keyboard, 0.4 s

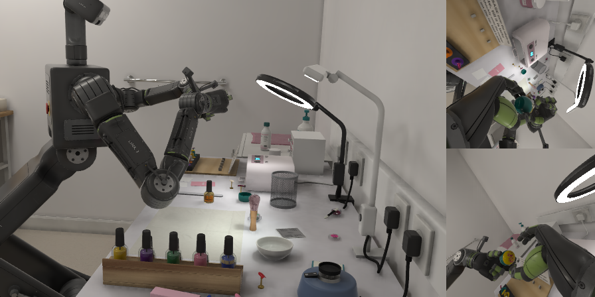R -34 167 1569, -20 26 94, 93 -24 26, 60, tips 15 9 124, 24 85 125, 7 84 125, -10 40 66, -21 39 60. L -50 189 1640, 20 -25 -95, -30 -94 18, 34, tips 16 -21 124, 24 -70 126, 7 -70 125, -10 -43 56, -22 -42 51. Base. Camera 455, 1 21 98, 100 -3 0

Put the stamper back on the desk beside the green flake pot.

R> a6 f9 w22 i2 e2 L> s1 x15
